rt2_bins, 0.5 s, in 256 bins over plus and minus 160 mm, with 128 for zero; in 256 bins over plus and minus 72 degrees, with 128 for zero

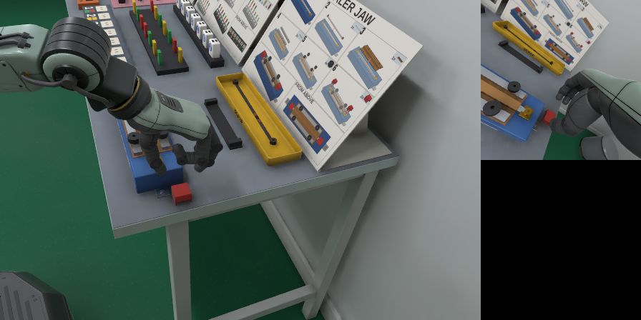R 568 -225 886, 0 0 -100, 98 -18 0, 46, tips 19 24 148, 31 88 150, 8 89 150, -13 48 79. Base. Camera 375 -690 1361, 42 60 -68, 86 -51 7

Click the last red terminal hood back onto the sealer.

0 128 123 112 128 128 128 153 128 128 128 128 128 128 128 128 128 128 128 128 128 128 128
